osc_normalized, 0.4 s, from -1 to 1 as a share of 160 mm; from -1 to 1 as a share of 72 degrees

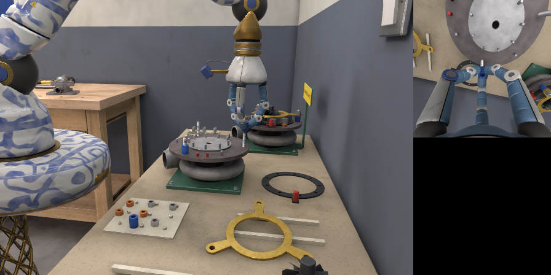R 539 142 146, 0 0 -100, 19 98 0, 10, tips 0 -12 146, 11 6 146, -13 7 146. Base. Camera 580 -574 317, -17 94 -28, 98 18 1

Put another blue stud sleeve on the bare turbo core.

[0.003, 0.004, -0.112, 0.000, 0.000, 0.000, 1.00, 0.000, -0.011, 0.007, 0.023, 0.016, 0.014, -0.024, 0.010, 0.016, 0.000, 0.000, 0.000]
